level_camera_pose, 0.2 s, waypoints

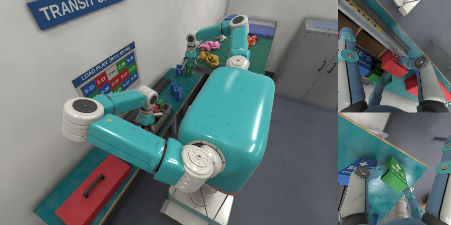R 142 663 1108, -1 100 0, 72 1 -69, 44, tips 0 -29 123, 96 0 108, 0 28 123, -92 0 112. L -131 657 498, -16 98 -11, 88 9 -47, 24, tips 0 20 124, 87 0 116, 0 -17 123, -87 0 116. Base. Camera 744, -1 73 69, 100 2 0
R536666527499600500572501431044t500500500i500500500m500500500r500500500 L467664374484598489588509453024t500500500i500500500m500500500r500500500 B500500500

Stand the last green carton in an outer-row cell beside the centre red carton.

R536665527499600500572501431028t500502500i499500501m500497499r496500496 L467660374484598489588509453026m500498500
